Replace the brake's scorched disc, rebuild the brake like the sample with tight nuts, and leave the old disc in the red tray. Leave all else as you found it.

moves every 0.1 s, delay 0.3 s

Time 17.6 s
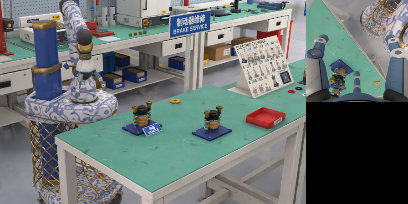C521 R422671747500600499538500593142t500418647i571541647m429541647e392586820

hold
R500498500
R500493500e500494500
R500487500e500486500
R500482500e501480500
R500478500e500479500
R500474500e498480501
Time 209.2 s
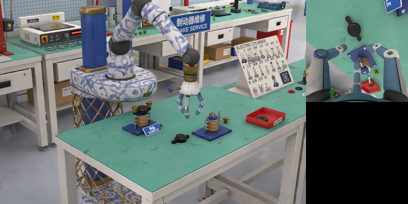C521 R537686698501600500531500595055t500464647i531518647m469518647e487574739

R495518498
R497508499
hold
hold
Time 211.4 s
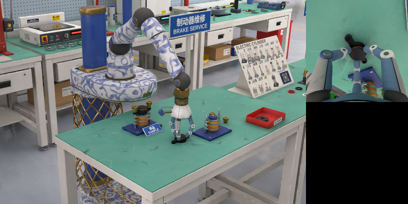C521 R532707694501600500532500595036t500476646i523513646m477513646e490584732

R500493500i482491492
R501485500
R503473502
R507461504t500514493i480491491m520489490
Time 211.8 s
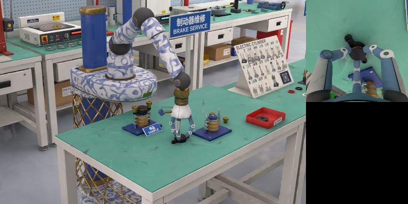C521 R532706694501600500532500595036t500476646i523513646m476513646e489584732

R513451507t500516493i478490490m522488489
R519448511500499500500t500518492i475488488m525486487
R528456516t500518491i474487486m526485485
R536467519
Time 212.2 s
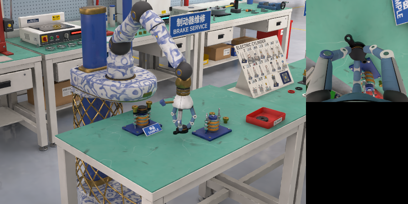C521 R535690696501600500532500595036t500476646i523513646m476513646e487575738

R545482524i475488487m526486486
R549494526500499500500
R547499525
R540500522
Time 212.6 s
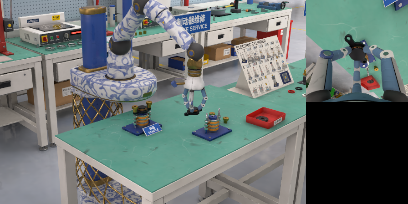C521 R551675704501600500531500595035t500476646i523513646m476513646e492571745

R527501515
R514502508
R505502503
hold
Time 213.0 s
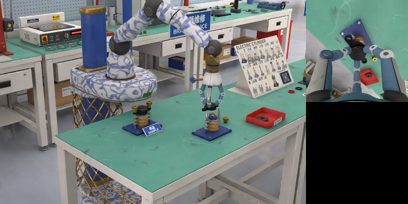C521 R568676714500600500530500595035t500477645i523513646m476513646e503576748

hold
hold
R500498500
R500499500
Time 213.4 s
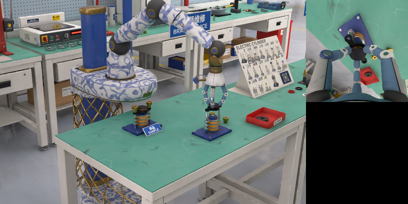C521 R569677715501600500530500595035t500477645i523513646m476513646e504577748

R500502500i474488486m527486485
R499505499
R499508499
R500511500
R500513501
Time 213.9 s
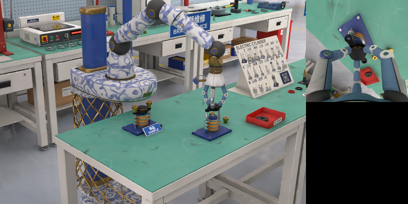C521 R570678714501600500530500595035t500477645i523513646m476513646e504577747

R500512500
R500509500
R499506500
hold
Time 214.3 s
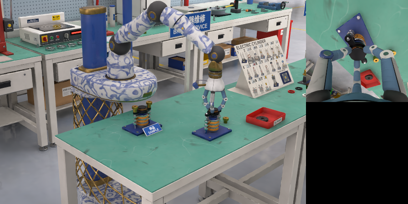C521 R570684714501600500530500595035t500477645i523513646m476513646e506580746

R500499500
hold
hold
R500500500t500513495i479492491m521489490
